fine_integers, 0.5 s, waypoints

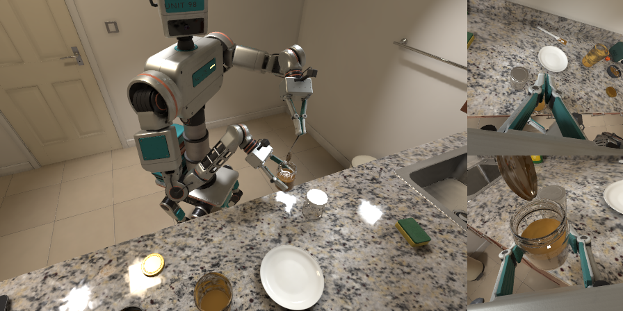R 591 -232 105, 86 -11 -50, -12 -99 0, 75. L 599 -210 331, 37 -69 -62, -82 -56 14, 2. Camera 663 -922 821, -30 68 -67, 92 40 0
59057,-23170,10489,26669,-1660,15303,7522,59879,-21018,33072,21929,-10647,9632,154

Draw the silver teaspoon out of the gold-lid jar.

59016,-23149,10597,26657,-1660,15314,6534,62987,-18258,32223,20071,-7954,7112,0
